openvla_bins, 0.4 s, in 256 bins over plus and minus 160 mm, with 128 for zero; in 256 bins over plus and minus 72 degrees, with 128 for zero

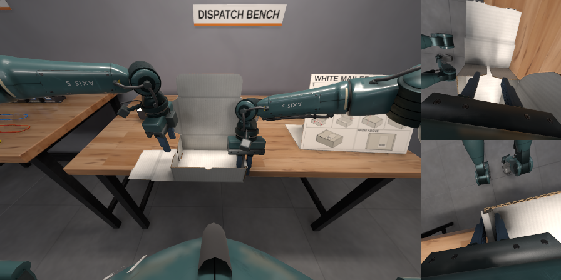R 112 105 479, 1 93 37, -100 0 3, 18. L -135 6 465, 6 69 72, 11 -72 69, 47. Base. Head 1 40. Camera 1198, 0 -77 -64

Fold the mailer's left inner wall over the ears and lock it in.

128 125 135 155 129 127 22 70 142 118 136 167 145 39 128 128 128 128 128
